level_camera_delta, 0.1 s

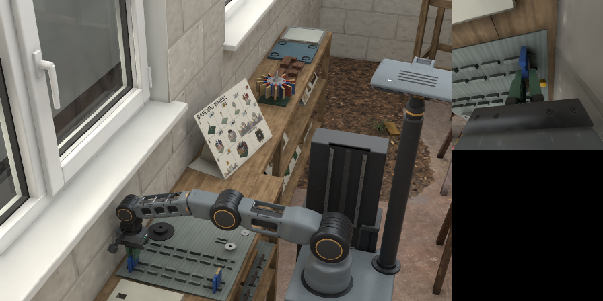R -311 1371 1546, -1 100 0, -95 -1 32, 9. Base. Camera 1437, 0 53 85, 100 0 0

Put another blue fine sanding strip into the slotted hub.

R501496501500500500491 B500500500
